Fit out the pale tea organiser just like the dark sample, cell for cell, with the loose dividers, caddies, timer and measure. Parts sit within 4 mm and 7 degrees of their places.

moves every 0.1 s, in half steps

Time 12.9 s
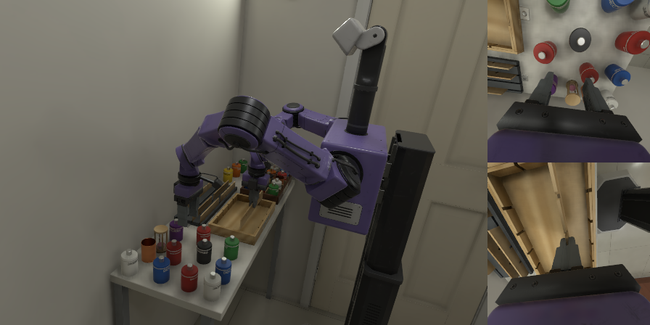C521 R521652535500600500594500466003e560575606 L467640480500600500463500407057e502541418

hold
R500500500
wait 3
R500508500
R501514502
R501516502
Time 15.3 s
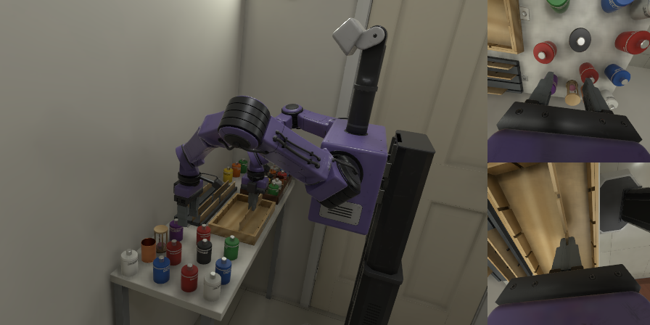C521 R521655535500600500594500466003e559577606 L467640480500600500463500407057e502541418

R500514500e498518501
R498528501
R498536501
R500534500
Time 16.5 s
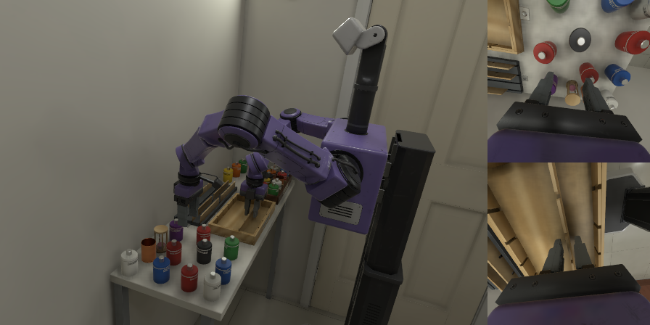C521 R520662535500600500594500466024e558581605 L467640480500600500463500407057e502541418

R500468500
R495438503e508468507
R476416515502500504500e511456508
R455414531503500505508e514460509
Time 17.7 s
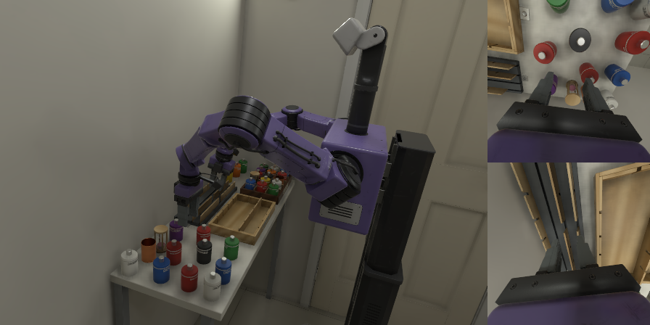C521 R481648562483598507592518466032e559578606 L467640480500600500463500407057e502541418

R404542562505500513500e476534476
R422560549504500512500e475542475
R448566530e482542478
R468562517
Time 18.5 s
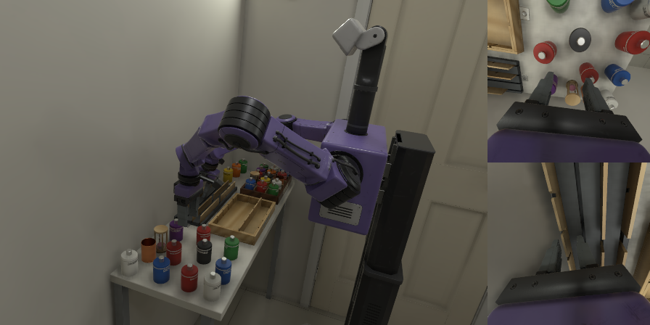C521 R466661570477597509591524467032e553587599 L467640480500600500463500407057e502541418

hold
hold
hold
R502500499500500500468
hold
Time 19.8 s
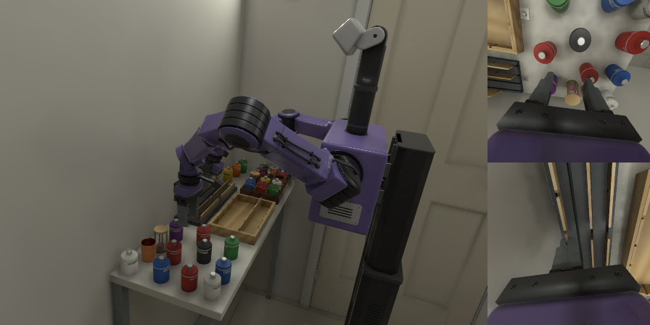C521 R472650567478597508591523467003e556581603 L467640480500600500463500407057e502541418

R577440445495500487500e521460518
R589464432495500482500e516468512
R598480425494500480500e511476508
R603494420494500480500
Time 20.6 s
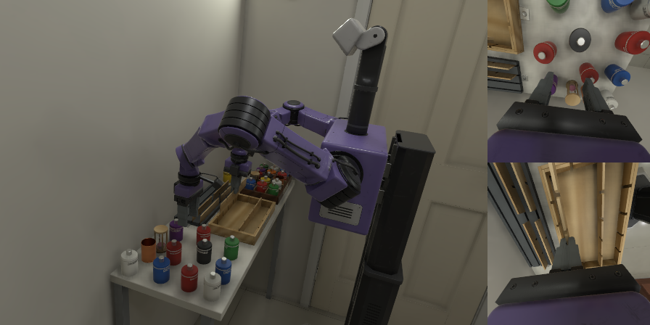C521 R504644543497600502594504466003e559573605 L467640480500600500463500407057e502541418

R533552473
R513538491
hold
R500504500
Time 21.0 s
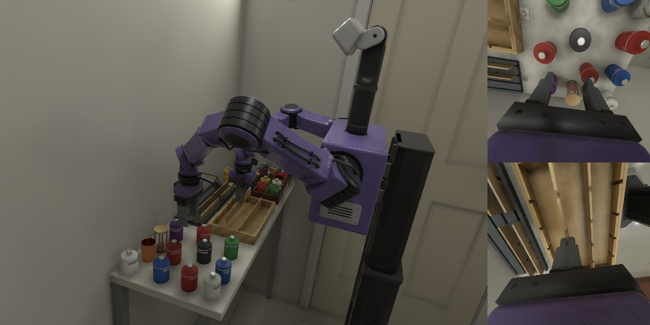C521 R508651539500600500594500466003e557576604 L466640481500600500463500407057e502541418

hold
hold
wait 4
R501506502
R501512502
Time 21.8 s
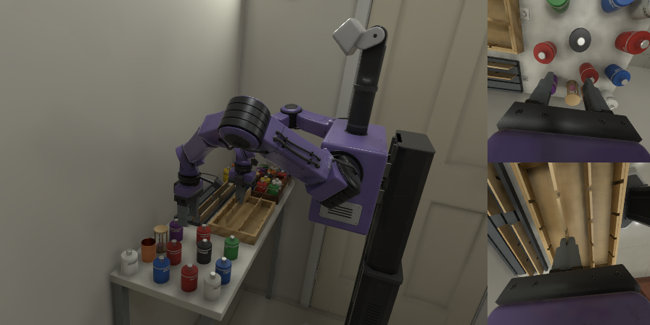C521 R508652539500600500594500466003e557576604 L467640480500600500463500407057e502541418

R501516502
R498512501
R496506502
R495502503
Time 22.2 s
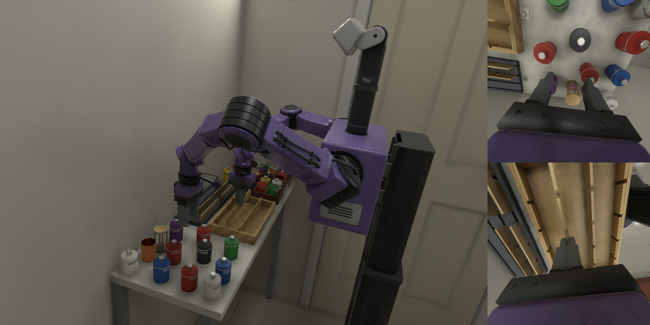C521 R508653540500600500594500466003e557577604 L467640480500600500463500407057e502541418

R493502504
R490502503
R493502499
R498500496
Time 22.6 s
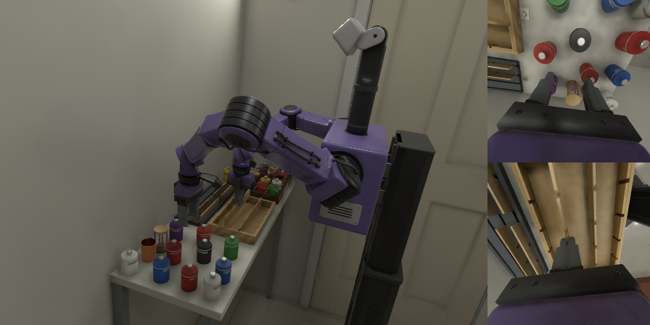C521 R507654540501600500594499466003e557578604 L467640481500600500463500407057e502541418

R500500496
R503500496
R505500497
R507500496
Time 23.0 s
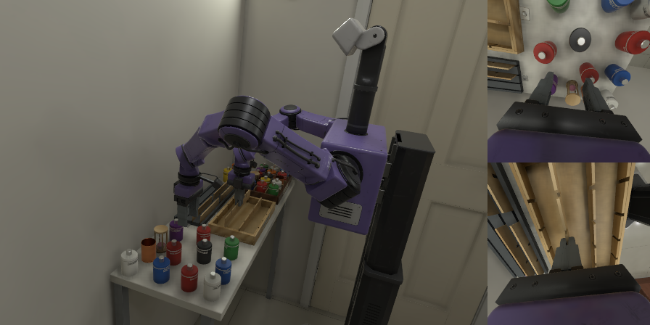C521 R508654539500600501594500466003e557577604 L467640481500600500463500407057e502541418

R504502500
R501504502
hold
hold
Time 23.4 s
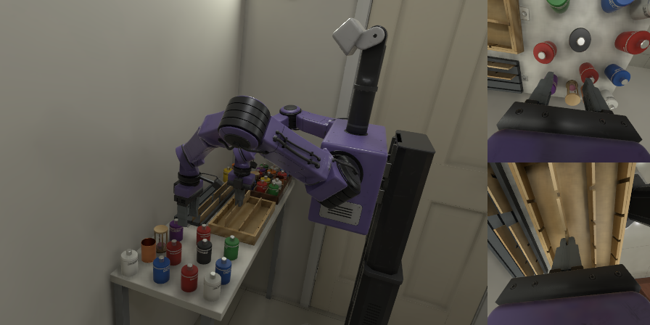C521 R508654540500600500594500466003e557577604 L467640480500600500463500407057e502541418

hold
R500512500
R498526501e497520499
R498536501
R500534500
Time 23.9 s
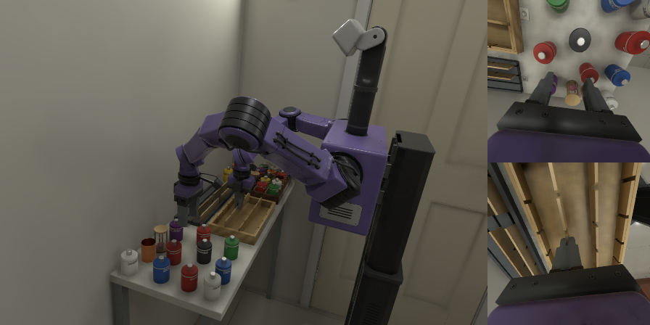C521 R507658540500600500594500466003e556580604 L467640480500600500463500407057e502542418

R500522500
hold
hold
hold
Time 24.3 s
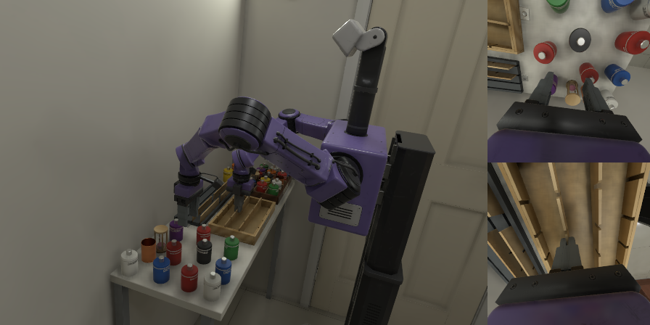C521 R508661540500600500594500466003e556581603 L467640480500600500463500407057e502542418

hold
R500500500500500500521
hold
hold
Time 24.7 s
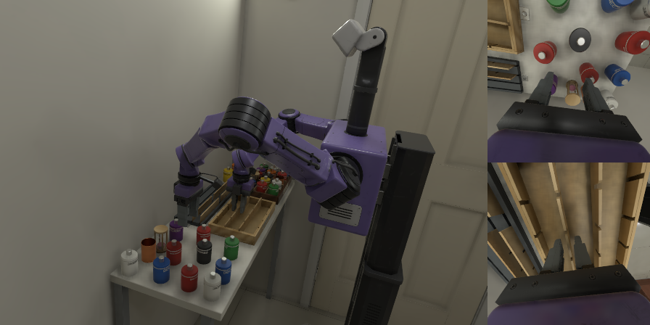C521 R507661540500600500594500466024e556581603 L467640480500600500463500407057e502542418

hold
R500486500
R500460500
R487432500e500468500
R466414500e494460492
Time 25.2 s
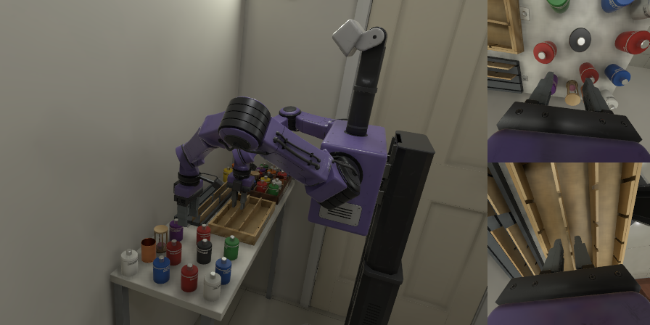C521 R507655540500600500594500466024e557578604 L467640481500600500463500407057e502542418

R437426502e480472479
R411454502e468486465
R395490504e457510453
R395526504
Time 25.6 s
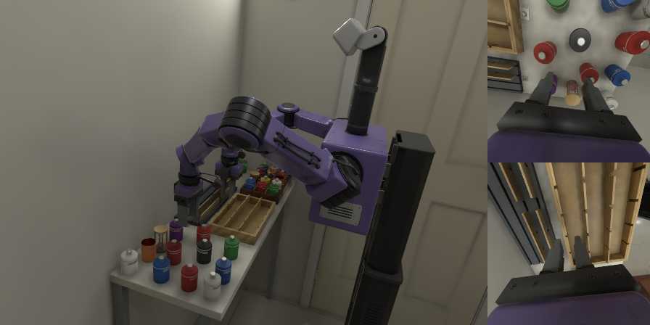C521 R495645540500600500594500466024e551575598 L467640480500600500463500407057e502542418

R415552502
R441570500
R466574500
R485568501e492544484
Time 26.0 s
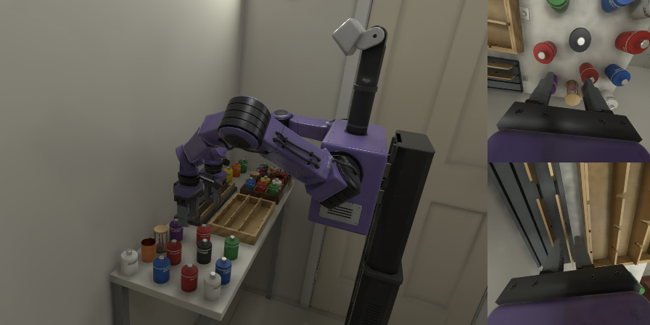C521 R480656540501600500594499466024e545582590 L467640480500600500463500407057e502541418

R495550503
R500528500
R500510500
hold
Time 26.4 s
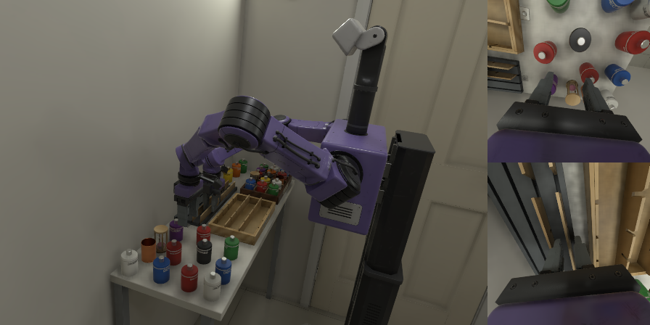C521 R480662540500600500594500466024e545586589 L467640481500600500463500407057e502541418

hold
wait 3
R500500500498500501476
hold
hold
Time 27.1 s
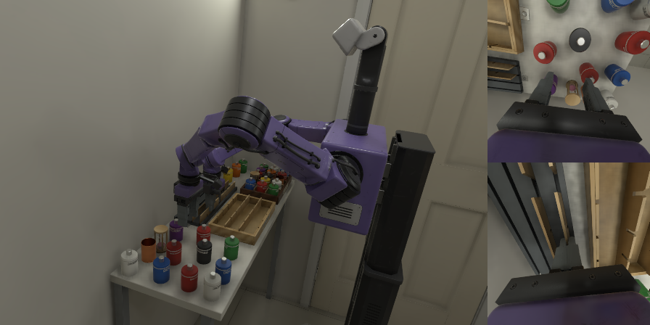C521 R480662540500600500594500466003e545586589 L467640480500600500463500407057e502541418

hold
R502484499
R502452499500502500500
R508428494500512500500
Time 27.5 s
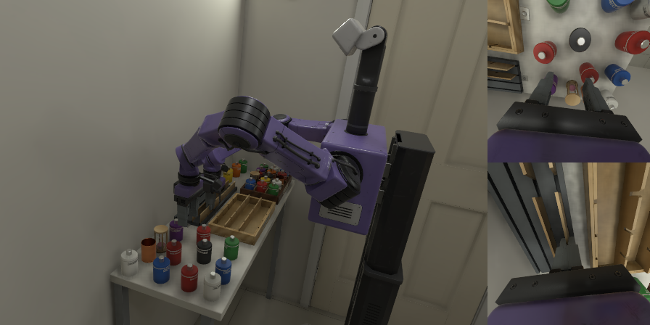C521 R480659540500600500594500466003e545584590 L466640481500600500463500407057e502541418

R514424488502528499500e503450505
R522438482502540499500e502460504
R524456478499546498500
R525472480499546498500
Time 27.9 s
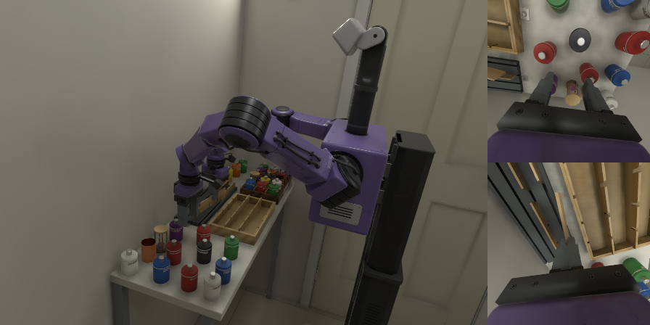C521 R483647537499600500584501446003e546576591 L467640480500600500463500407057e502541418

R525482480499546498500
R525488480500546500500
R526492477500546500500e501480497
R524496478500546500500e501484497
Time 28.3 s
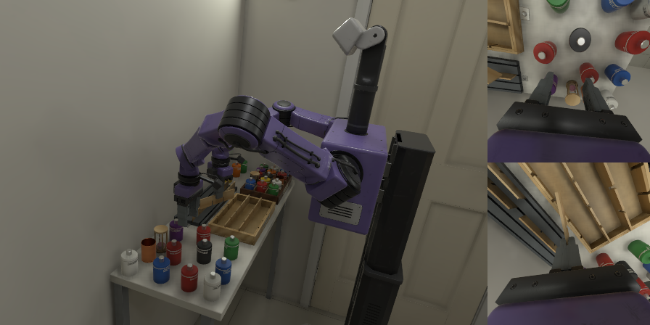C521 R488645534500600500565500424003e546571591 L467640480500600500463500407057e502541418

R524500478500546500500e500484496
R524502478499546498500e499482494
R524502478499546498500e499482494
R525502480500546500500e499482494
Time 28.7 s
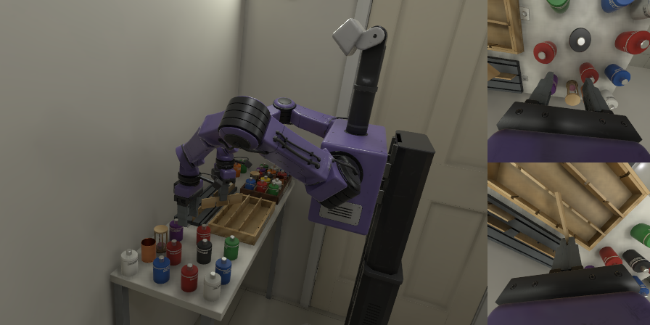C521 R492645530500600500541500409003e546568590 L467640481500600500463500407057e502541418

R525504480500546500500
R525504480500546500500
R524504478499546498500
R526504477500546500500e498480488
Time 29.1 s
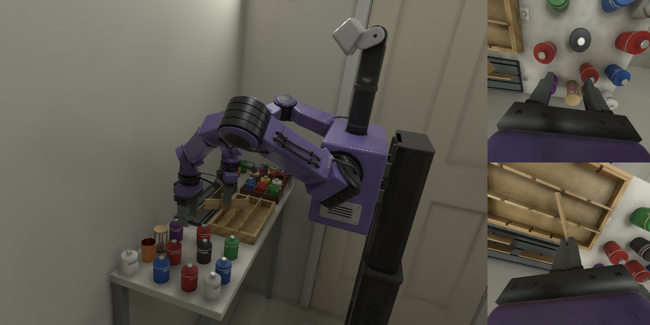C521 R496646526500600500513500401003e546564588 L467640481500600500463500407057e502541418

R526504477500546500500e499482489
R525504480500546500500e499484489
R525504480499546498500e498482488
R524510481499542498500e497484486
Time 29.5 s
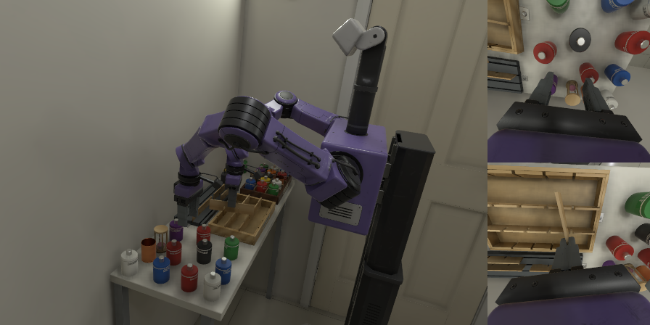C521 R501647522500600500483500401003e545561586 L467640480500600500463500407057e502541418

R518520483500534500500e494492485
R512522489500524500500e494500489
R506514494e495506496
hold
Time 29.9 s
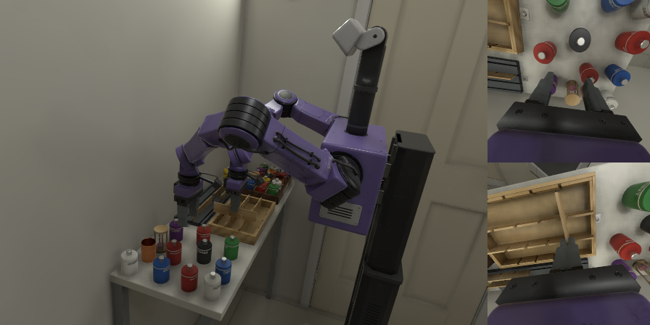C521 R504650519500600500467500406003e545560584 L467640480500600500463500407057e502541418

hold
R500500500
hold
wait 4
R512512493500502500500
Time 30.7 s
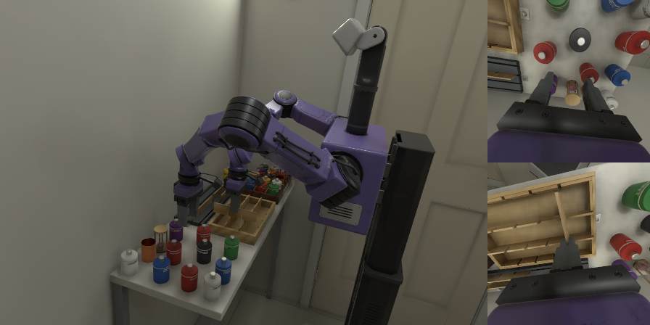C521 R504650519500600500467500406003e545560584 L467640480500600500463500407057e502541418

R521524489
R519526490
R509518495
R503510501
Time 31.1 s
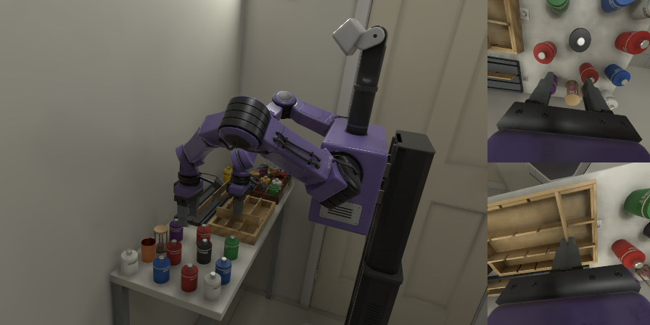C521 R506654518500600500466500406003e544561583 L467640480500600500463500407057e502541418

R502504504
R503502505
R504502507
R505502504
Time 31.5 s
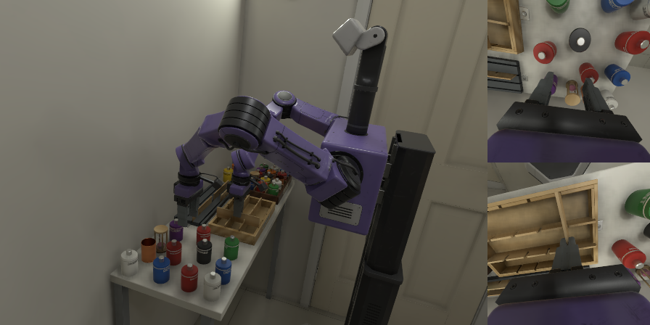C521 R507654518500600500466500406003e544561584 L467640480500600500463500407057e502541418

R504502500
R503502496
R500500496
R499500494
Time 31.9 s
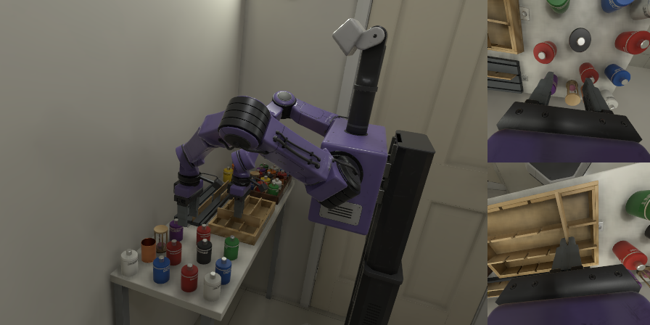C521 R507654518500600500466500406003e544561583 L467640480500600500463500407057e502541418

R497500495
R498502496
R498502501
hold
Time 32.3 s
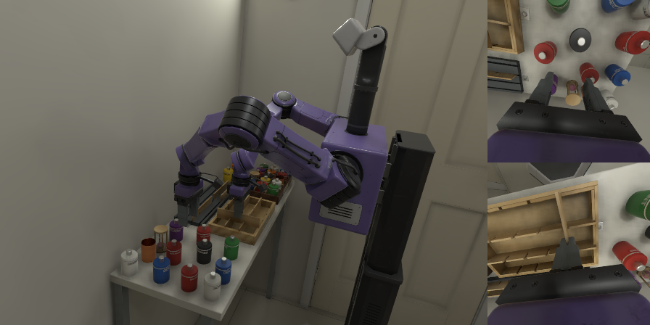C521 R507655518501600500466501406003e543561583 L467640481500600500463500407057e502541418

R498502501
hold
hold
hold
R500514500e497510499
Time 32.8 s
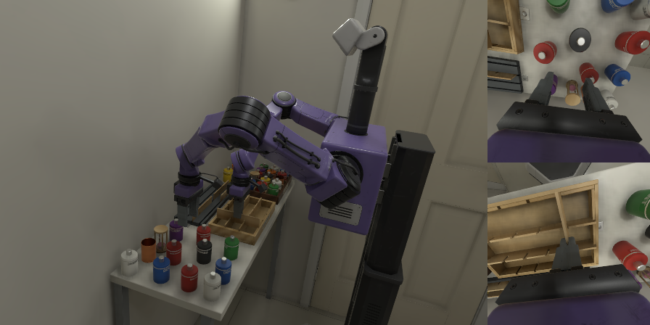C521 R507655518500600500466500406003e544561583 L467640480500600500463500407057e502541418

R500526500e494518497
R500536500e494526501
R500534500
R500522500
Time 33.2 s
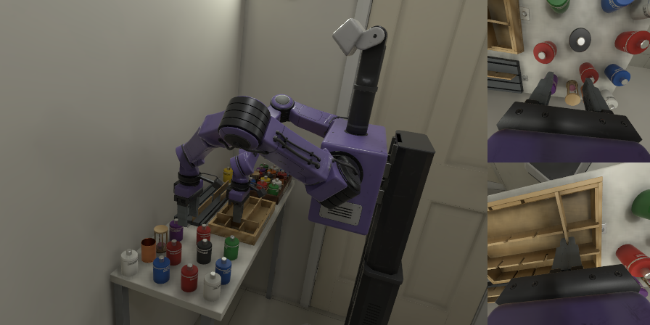C521 R507660518501600500466500406003e542565583 L467640480500600500463500407057e502541418

R502510499
hold
hold
hold
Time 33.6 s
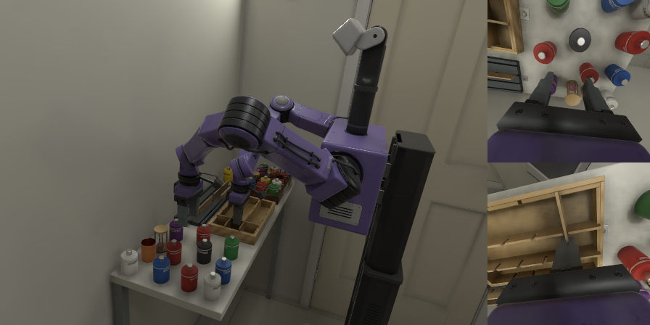C521 R507661518500600500466500406003e542566582 L467640480500600500463500407057e502541418

R500500500500500500521
hold
hold
hold
R501484502
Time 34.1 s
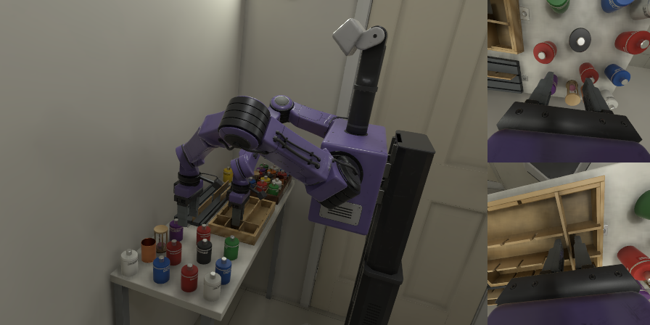C521 R507661518500600500466500406024e542566582 L467640480500600500463500407057e502541418

R501454502
R489424508500484500500e517466516
R468410521500460500500e520476525
R449424536500434500500e516502530
